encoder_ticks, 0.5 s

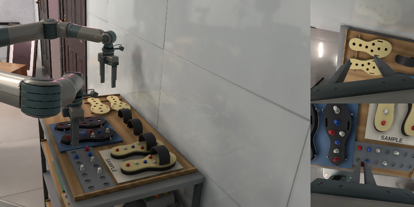R joints 102 65 -111 134 -93 80 -111, 434 -324 77, 0 -1 -100, -1 -100 1, 12. L joints 97 24 -98 68 -82 87 -118, 746 179 135, 0 0 -100, 32 -95 0, 90. Torso joints 653. Base. Camera 173 -1457 726, 44 81 -38, 89 -45 7
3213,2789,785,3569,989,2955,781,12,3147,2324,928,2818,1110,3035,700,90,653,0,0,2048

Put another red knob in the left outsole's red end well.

3183,2545,819,3583,991,2923,1037,0,3147,2324,928,2820,1110,3034,701,90,653,0,0,2048
